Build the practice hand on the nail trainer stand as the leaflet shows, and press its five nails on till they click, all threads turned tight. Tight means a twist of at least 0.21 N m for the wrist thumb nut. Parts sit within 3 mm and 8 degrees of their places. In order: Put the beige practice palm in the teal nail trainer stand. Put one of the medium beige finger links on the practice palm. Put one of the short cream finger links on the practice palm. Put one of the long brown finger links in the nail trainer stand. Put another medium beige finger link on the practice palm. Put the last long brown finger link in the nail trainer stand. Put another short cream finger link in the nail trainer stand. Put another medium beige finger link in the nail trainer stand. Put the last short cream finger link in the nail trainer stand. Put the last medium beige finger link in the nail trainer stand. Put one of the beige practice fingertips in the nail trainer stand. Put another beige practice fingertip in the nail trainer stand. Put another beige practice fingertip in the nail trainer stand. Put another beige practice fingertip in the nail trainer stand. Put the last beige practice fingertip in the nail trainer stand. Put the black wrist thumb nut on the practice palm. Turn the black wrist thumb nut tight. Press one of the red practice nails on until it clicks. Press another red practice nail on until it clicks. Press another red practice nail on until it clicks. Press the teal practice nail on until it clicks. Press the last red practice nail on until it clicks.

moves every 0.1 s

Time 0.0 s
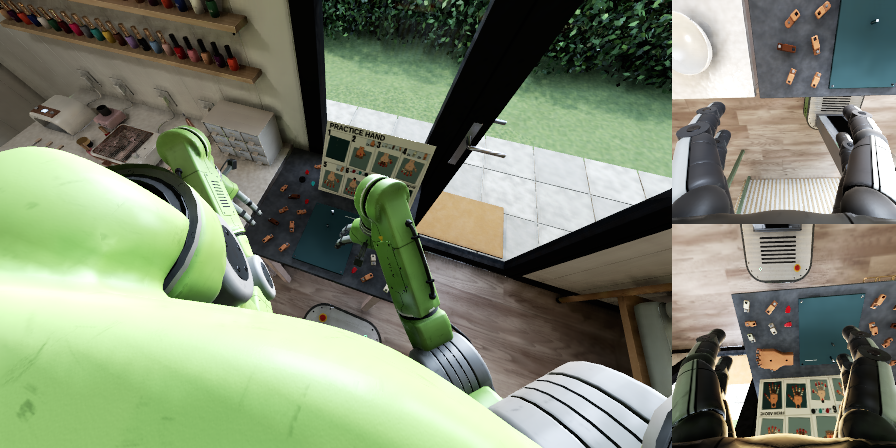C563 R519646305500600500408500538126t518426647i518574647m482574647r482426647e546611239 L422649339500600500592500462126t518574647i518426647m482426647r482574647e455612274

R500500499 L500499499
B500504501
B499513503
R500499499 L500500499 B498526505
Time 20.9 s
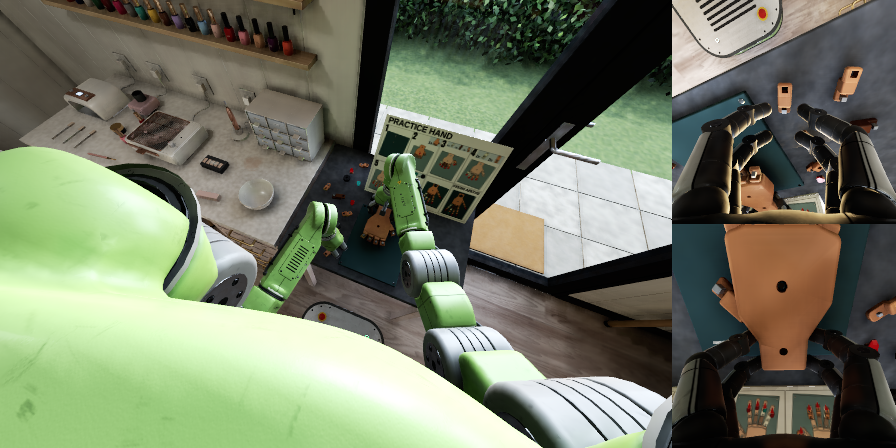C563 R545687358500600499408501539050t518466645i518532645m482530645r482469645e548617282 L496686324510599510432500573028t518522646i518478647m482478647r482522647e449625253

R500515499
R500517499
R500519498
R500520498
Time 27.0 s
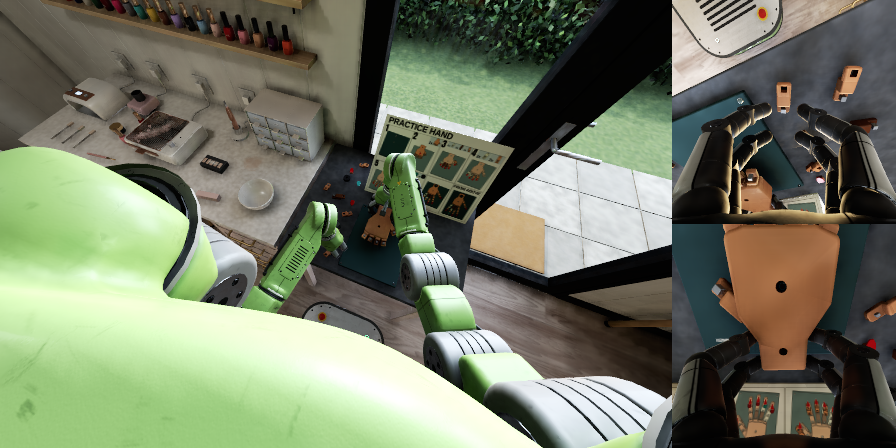C563 R545686356501600499408501538049t518466645i518531645m482530645r482469645e547618280 L496686324510599510432500573028t518522646i518478647m482478647r482522647e449624252

R500503499
R500503499
R500504498
R500504499
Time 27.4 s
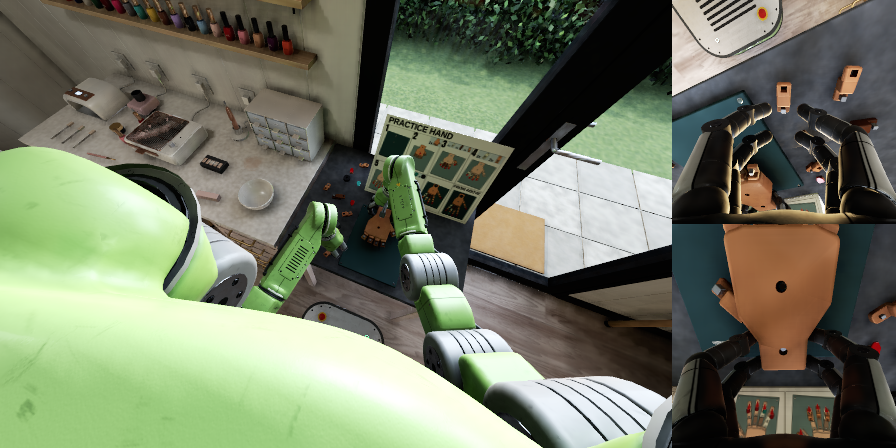C563 R545688356501600499408501538049t518466645i518531645m482530645r482469645e547619279 L496686324510599510432500573028t518522646i518478647m482478647r482522647e449624252

R500504499
R500504499
R500504499
R500504499
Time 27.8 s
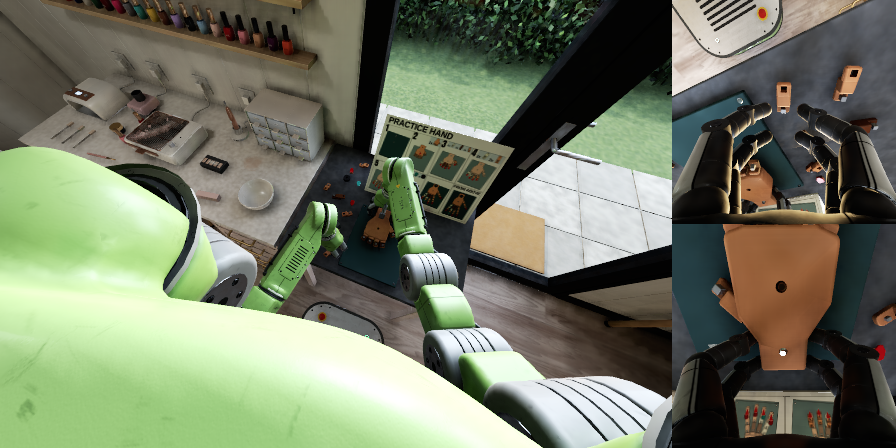C563 R545690356501600499408501538049t518466645i518531645m482530645r482469645e547619280 L496686324510599510432500573028t518522646i518478647m482478647r482522647e449624252

R500504499
R500504498
R500503499
R500502498
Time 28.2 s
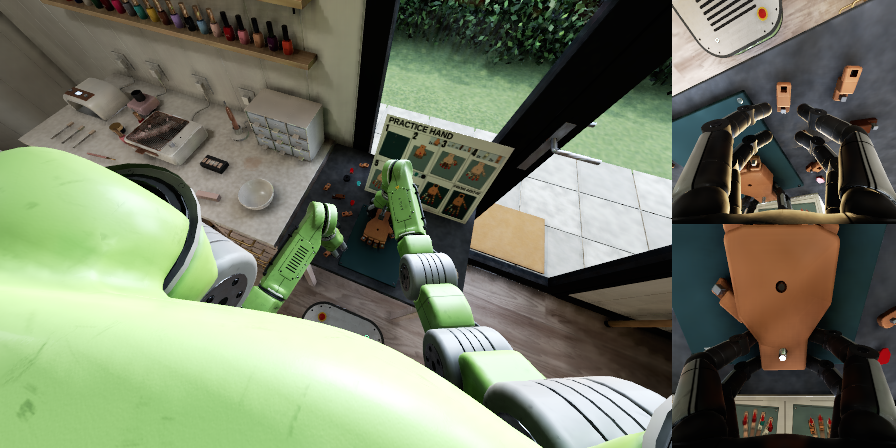C563 R545692356501600499408501538049t518466645i518531645m482530645r482469645e547619280 L496686324510599510432500573028t518522646i518478647m482478647r482522647e449624252

R500501499
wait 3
Rt501525493i499466487m499467488r499533488
Rt500509499i500487498m500488498r500512498
Rt500499500i500500501m500500501r500500501
Rt500499500i500501500m500501500r500499500
Rt500499500i500501500m500501500r500499500
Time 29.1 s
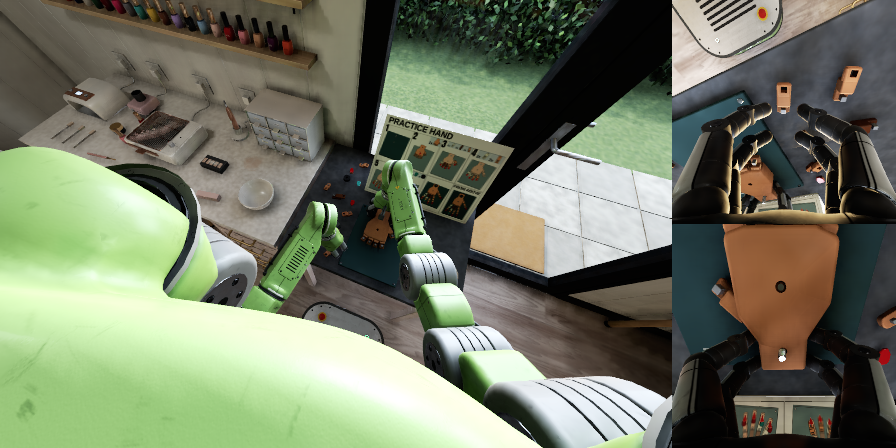C563 R545692356501600500408501538054t518463646i518533646m482532646r482466646e547619280 L496686324510599510432500573028t518522646i518478647m482478647r482522647e449624252

Rt500499500i500501500m500501500r500499500
Ri500501500m500501500r500499500
Ri500502500
Rm500502500
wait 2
R500499499i500501500m500501500
R500498499
R500496499
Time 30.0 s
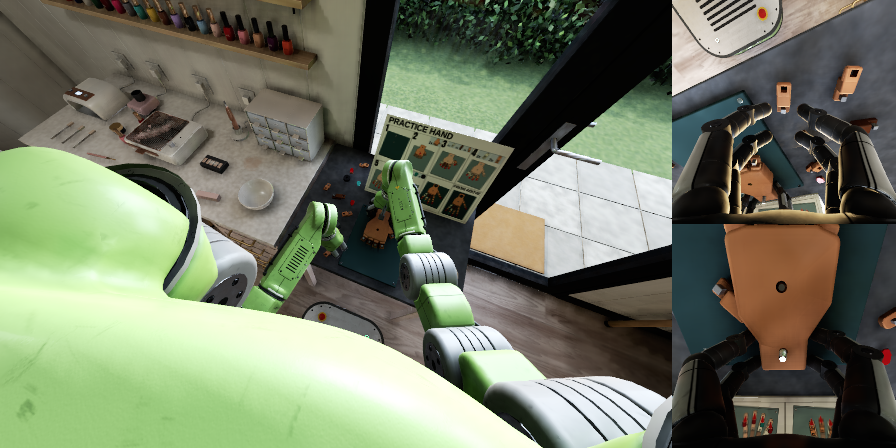C563 R545692356501600499408501538057t518462646i518535645m482534645r482465646e547619280 L496686324510599510432500573028t518522646i518478647m482478647r482522647e449624252

R500494499
R500495499
Ri500499500
hold
hold
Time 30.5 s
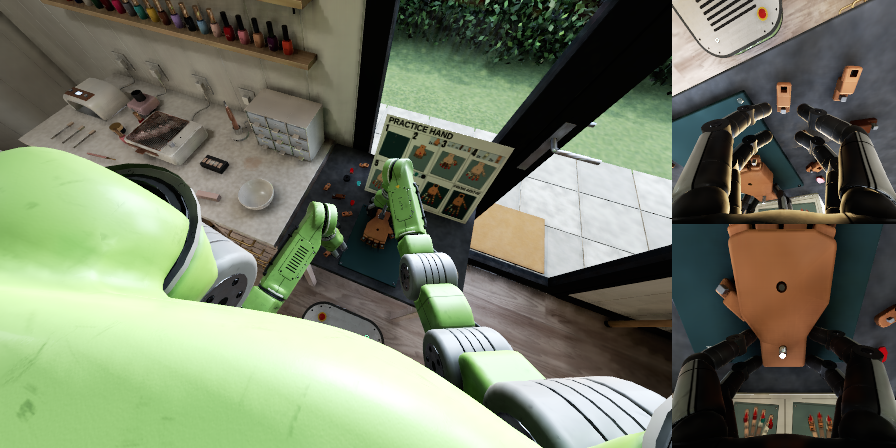C563 R545691356501600499408501538057t518462646i518535645m482534645r482465646e547619280 L496686324510599510432500573028t518522646i518478647m482478647r482522647e449624252

R502486498 L501507499
R506475495 L501514499500499500500t500498500i500503500m500503500r500497500
R519473483501499500500 L501515499t500496500i500505500m500505500r500495500
R533481470502497499500t501502501i500500501m500501501r500500501 L501511499t500496500i500506500m500506500r500495500
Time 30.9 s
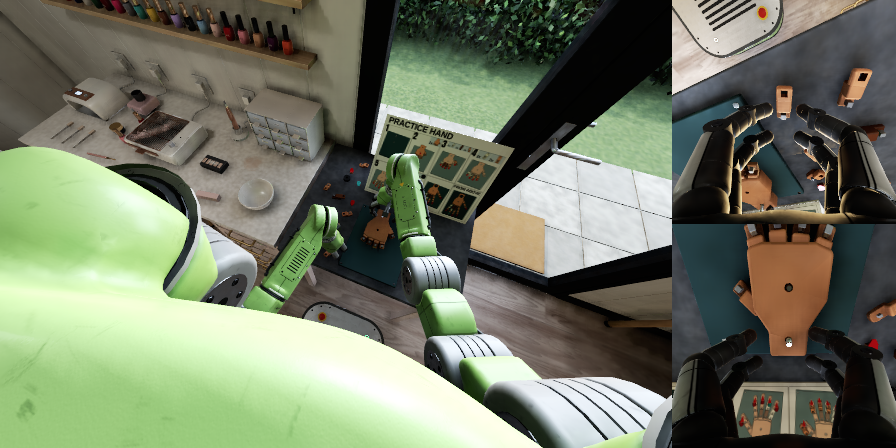C563 R548683354501600500407501537056t518462646i518535645m482534645r482465646e549619276 L496691324510599509431500572024t518520646i518480647m482480647r482519647e450626252

R545489460503496499500t501503501i500497501m500497501r500504500 Lt500496500i500506500m500506500r500495500
R552495455503496499500t501507499i500490499m500490499r500511498e514510455 L500501498t500496500i500506500m500506500r500495500
R555499453502496499500t500504500i500497500m500498500r500502500e512507455 Lt500496500i500506500m500506500r500495500e500497500
R554500453502495499500t500505499i500494499m500494499r500506499 Lt500501500i500501500m500506500r500495500
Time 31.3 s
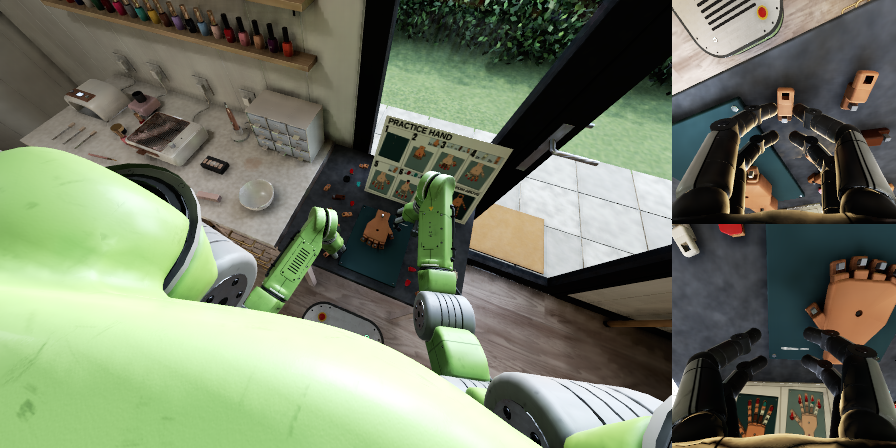C563 R567682337502600505405500532045t519468646i518529645m482528645r482472645e554625258 L496693324510599510431500572015t518516647i518485648m482487647r482513647e449627253

R553502453502495498500t500512498i500485497m500485497r500515497 Lm500506500r500495500
R553501453503495498500t500503501i500497501m500497501r500503501 Li500500499m500506500r500495500
R553501454503496499500t500499501i500502501 Lm500505500r500495500
R551502455503496499500t500503500i500496500m500497500r500503500 Lt500499500i500502499m500501499r500497500
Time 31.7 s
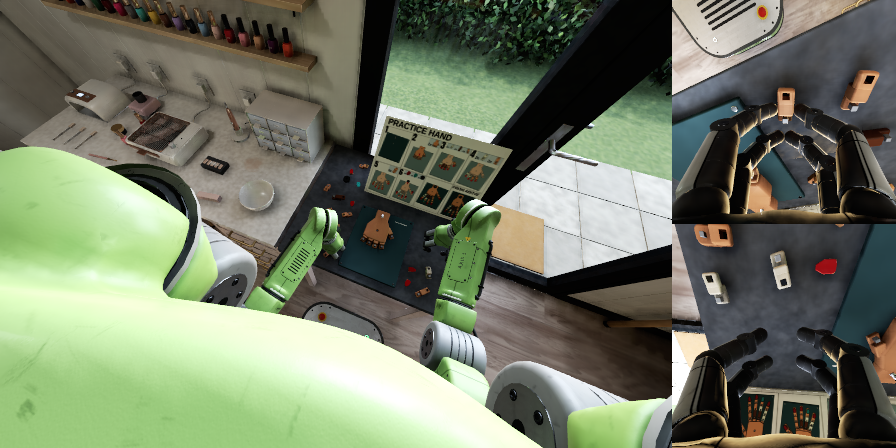C563 R589682319502599510403499525035t518473646i518524646m482523646r482477646e556628243 L496694324510599509431500572017t518518647i518485647m482494647r482508647e449627253

R545504461502496499500t500502501i500499501m500500501r500501501 Lt500491496i500514494m500512493r500488494
R536506468502497498500t500502500i500498500m500497500r500503500 Lt500483493i500526488m500523486r500477487
R523511479t500508498i500488497m500487497r500513497 Lt500477489i500532482m500530480r500471480
R511514489500499499500t500502500i500499500m500499500r500501500
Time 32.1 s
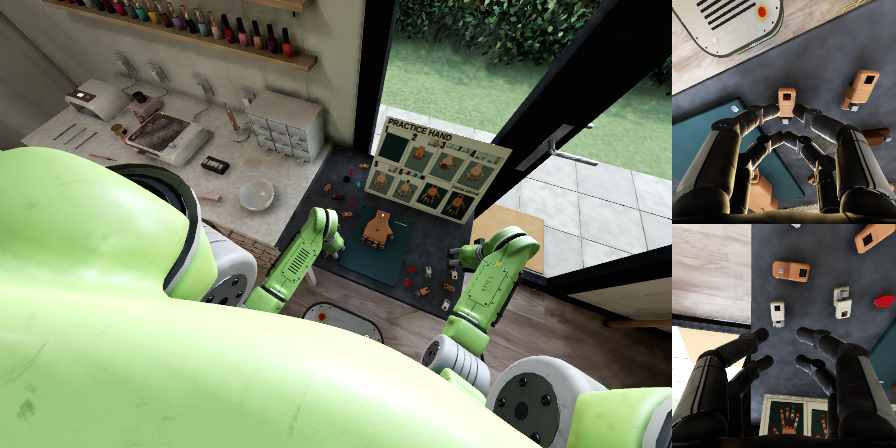C563 R604685306503599514402499521026t519478646i518519645m482519646r482481646e555629237 L496694324510599510431500572012t518516646i518488646m482496645r482506646e449627253

R504510496t500508498i500490497m500490497r500510497 Li500530483r500472482
Rt500498501i500506502m500507502r500493502
R500500499t500498501 Lm500529482
hold
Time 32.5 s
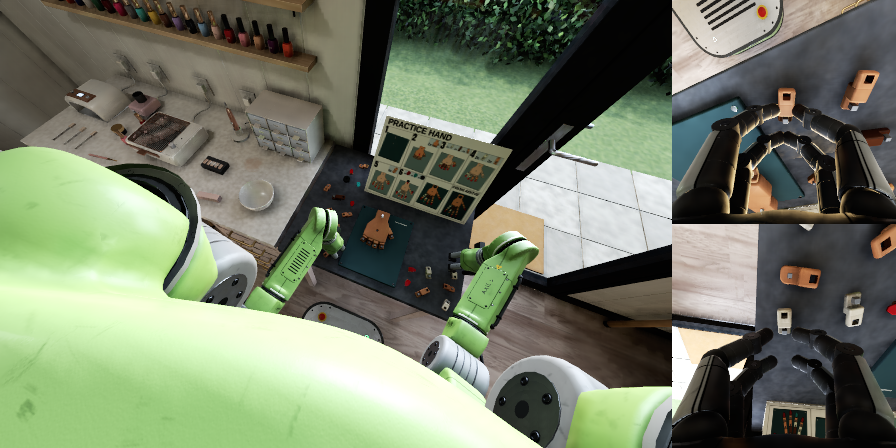C563 R605688305503599513402500521022t519480646i518518646m482518646r482482646e555630236 L496694324510599510431500572012t518516646i518488646m482496645r482505645e449627253

hold
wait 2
R499499500 L499500500
hold
hold
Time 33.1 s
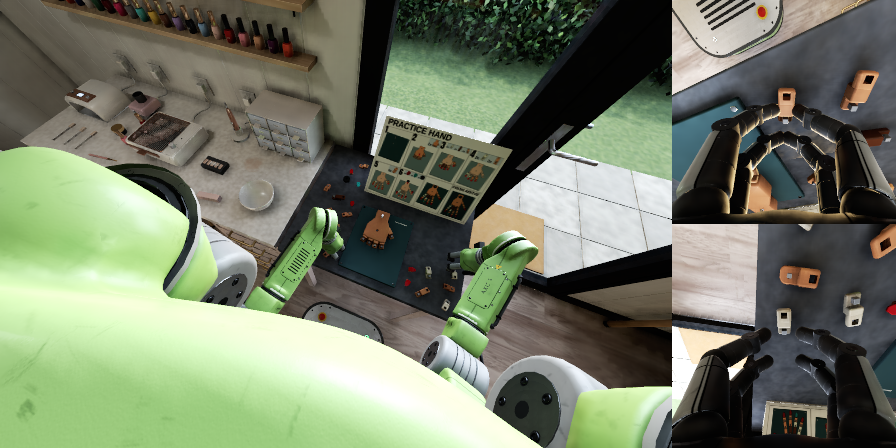C563 R605688305503599513402500521026t519479646i518521646m482521647r482479647e555630236 L496694324510599510431500572012t518516646i518488646m482496645r482505645e449627253

hold
R499500499 L501488499500501500500
L505477499500505500500
L519475500500517500500
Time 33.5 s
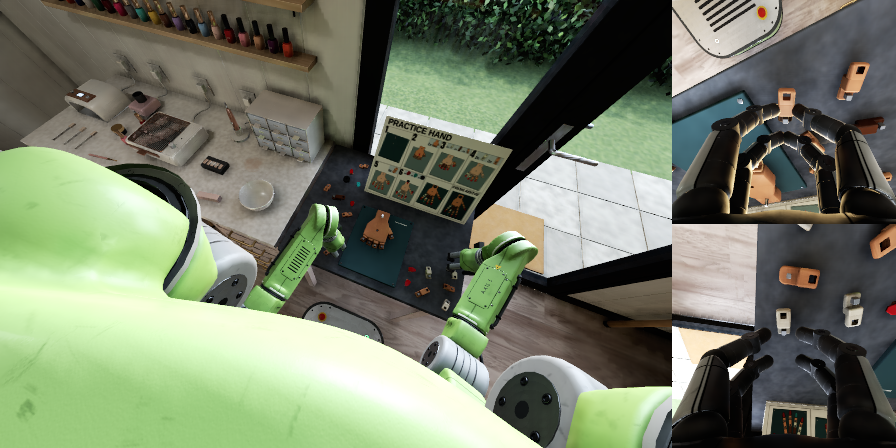C563 R605688305503599513402500521026t519479646i518521646m482521647r482479647e555630236 L498688324510599509435500576012t518516646i518488646m482496645r482505645e449626253

L534481501500531500500
L547488502499543500500
L553494502499549500500
L555497502499552500500
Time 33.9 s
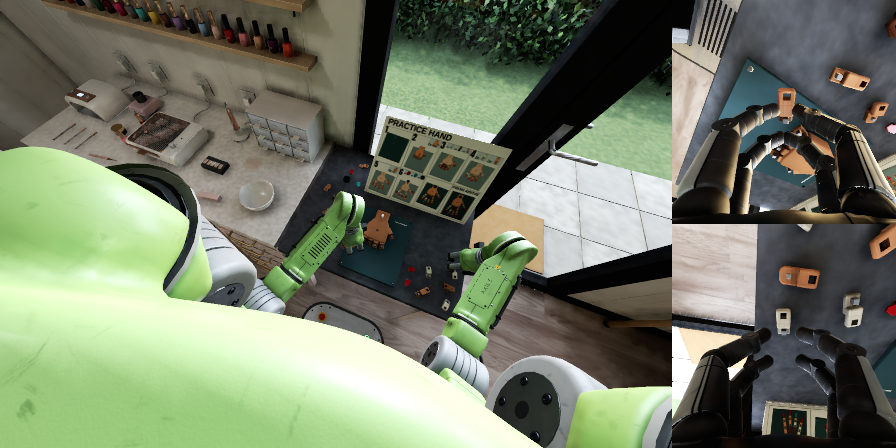C563 R605688305503599513402500521026t519479646i518521646m482521647r482479647e555630236 L517684325513599501491500600012t518516646i518488646m482496645r482505645e456626265

L554497502499553499500
L553497502499553499500
L552497501499552499500
L549498502499550500500
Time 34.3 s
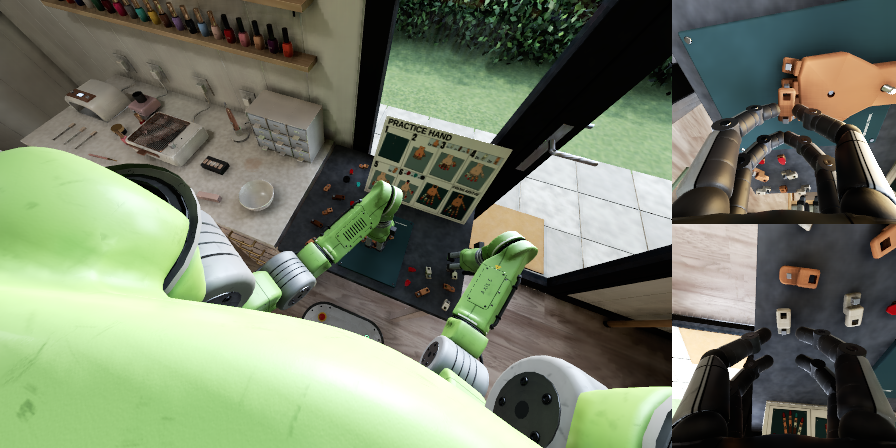C563 R605688305503599513402500521026t519479646i518521646m482521647r482479647e555630236 L539683325509599490561502579012t518516646i518488646m482496645r482505645e472623279

L545499503499548500500
L538502503500541499500
L530505502500533499500
L517510501500520499500
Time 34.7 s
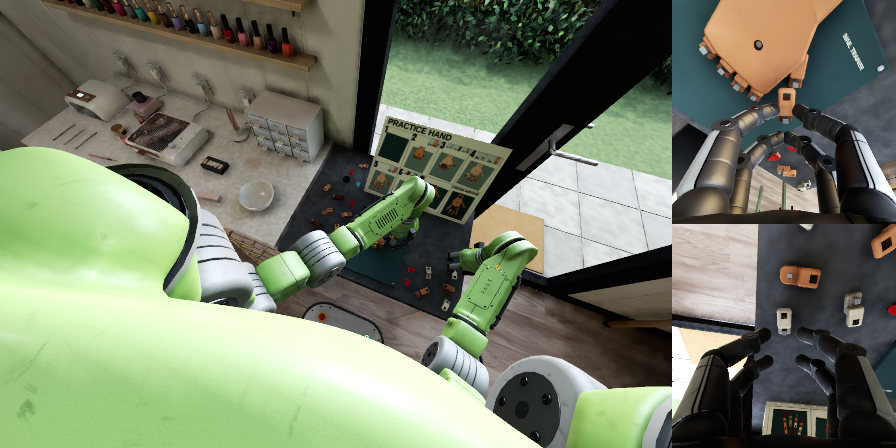C563 R604688305503599513402500521026t519479646i518521646m482521647r482479647e554630236 L553685326502599486593503536012t518516646i518488646m482496645r482505645e488617289

L506513501500509499500
L500510500
hold
L499500500501500499500
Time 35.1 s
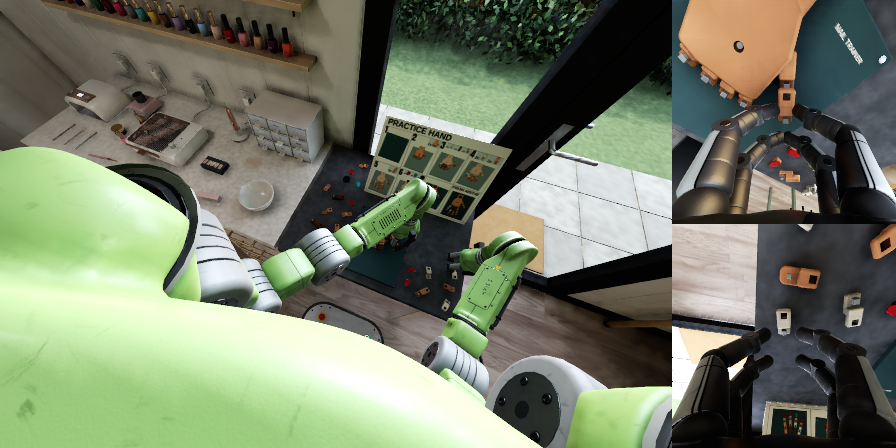C563 R604688305503599513402500521026t519479646i518521646m482521647r482479647e555630236 L555688326502599486595503532012t518516646i518488646m482496645r482505645e491617290

hold
hold
Re501505501 L499502500e500507501
L498504501e500507501
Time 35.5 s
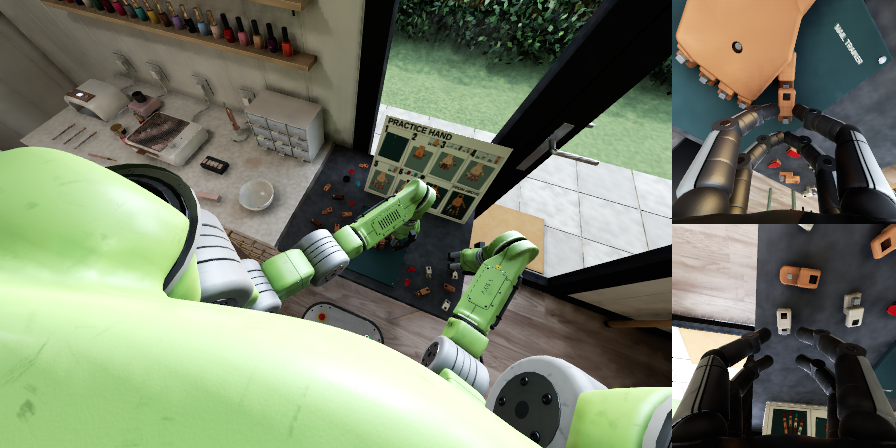C563 R604687305503599513402500521026t519479646i518521646m482521647r482479647e555629236 L554688326502599486595503532012t518516646i518488646m482496645r482505645e491617290

L498504501e500504501
L498502501
L498502501
L498501501
